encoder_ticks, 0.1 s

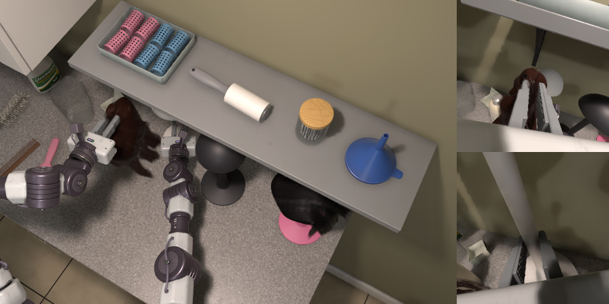R joints 83 -23 -119 18 -1 -7 115, 820 236 120, 83 52 -21, 53 -85 -1, 22. L joints 139 48 -108 120 -72 -39 164, 628 286 395, 97 14 -21, 14 -99 0, 14. Torso joints 695. Camera 242 -297 1473, 37 22 -90, 50 -87 -1
2992,1790,693,2249,2041,1968,3361,22,3632,2595,818,3418,1224,1604,3913,14,695

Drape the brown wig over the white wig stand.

2985,1783,691,2232,2042,1977,3360,14,3592,2579,801,3343,1300,1566,3841,9,697
